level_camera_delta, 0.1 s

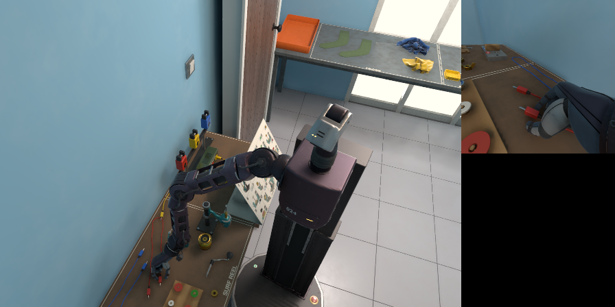R -260 1361 534, 5 87 -49, -99 0 -11, 14, tips 13 20 104, 12 58 105, 5 37 62, -9 33 56, -18 33 50. Base. Camera 1373, 1 74 67, 100 -2 0

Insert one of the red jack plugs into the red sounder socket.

R500501500500500500494t499504500i500495500m500500500r500500500l500500500 B500500500
